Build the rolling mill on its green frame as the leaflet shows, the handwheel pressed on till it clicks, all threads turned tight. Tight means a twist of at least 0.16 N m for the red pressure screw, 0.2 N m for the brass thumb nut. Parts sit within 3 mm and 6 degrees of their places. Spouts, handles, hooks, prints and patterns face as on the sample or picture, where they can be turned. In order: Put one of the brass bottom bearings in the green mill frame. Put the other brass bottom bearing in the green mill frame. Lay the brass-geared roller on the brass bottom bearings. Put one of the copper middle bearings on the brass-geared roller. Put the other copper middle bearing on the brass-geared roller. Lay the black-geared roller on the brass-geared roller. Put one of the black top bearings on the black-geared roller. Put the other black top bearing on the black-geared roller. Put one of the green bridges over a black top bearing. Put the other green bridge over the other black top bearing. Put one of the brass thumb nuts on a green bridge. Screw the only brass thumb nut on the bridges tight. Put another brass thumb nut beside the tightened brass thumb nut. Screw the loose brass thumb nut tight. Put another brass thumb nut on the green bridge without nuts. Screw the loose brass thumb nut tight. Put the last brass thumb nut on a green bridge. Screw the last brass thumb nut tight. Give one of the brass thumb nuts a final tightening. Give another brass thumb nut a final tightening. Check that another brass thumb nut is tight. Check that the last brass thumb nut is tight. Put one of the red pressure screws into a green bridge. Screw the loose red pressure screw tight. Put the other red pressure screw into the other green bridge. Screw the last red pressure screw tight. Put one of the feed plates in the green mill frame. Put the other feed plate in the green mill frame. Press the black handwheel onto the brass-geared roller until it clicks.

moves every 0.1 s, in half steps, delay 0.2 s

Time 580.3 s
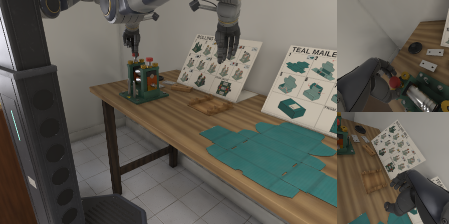C524 R545540460500600500527500596044t515517624i522576626m504576626r487576621l473578609e510483363 L460551542500600500523500403031t515477624i523430625m507431625r490459566l478461560e404481557

Lt500496500i500504500m500499500
Lt500501500i500504500
Lt500498500i500499500m500502500
Lt500493498i500502499m500505499r500500499l501500499
Lt501491498r500500497l501500497
L498500499500504500500t501490498i499504499m500505498e499490498
L496500499500510500500r500500497l501500497e495482497
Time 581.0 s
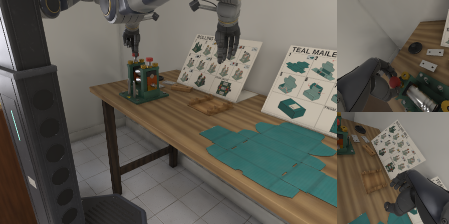C524 R545540460500600500527500596044t515517624i522576626m504576626r487576621l473578609e510483363 L460551542500600500523500403026t515474624i524433625m507432626r490459565l479461559e404481557

L496498499500520500500t500490498i499504499m499506498r500500497l501500497e484482501
L496500501500534500500
L496500501500560500500i500505499r500500497l500500498e447482505
L496500501500586500500t499489497l500500498
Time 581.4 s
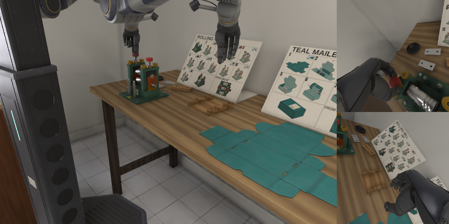C524 R545540460500600500527500596044t515517624i522576626m504576626r487576621l473578609e510483363 L460551542500600500515500401025t516473624i523433625m506433625r490459562l479461555e402479557

L496500499500598500500t499487497i499506499m501506498r500499497
L496500499499600498500t499486496l500499498e378520503
L498500501499592498500m500507498e381542500
L498500501499582498500r499499499l500499499
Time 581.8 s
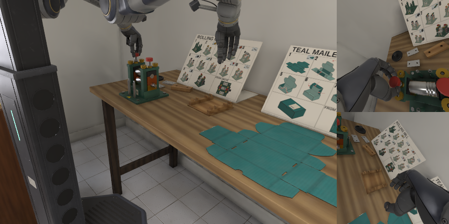C524 R545540460500600500527500596044t515517624i522576626m504576626r487576621l473578609e510483363 L459551542499600500450500413024t516473624i524434625m506433625r490459558l479461553e379477559

L498500501500576500500r499499499l500499499e421528488
L498500501500570500500e438532489
L498500501498568499500
L498500501498566499500
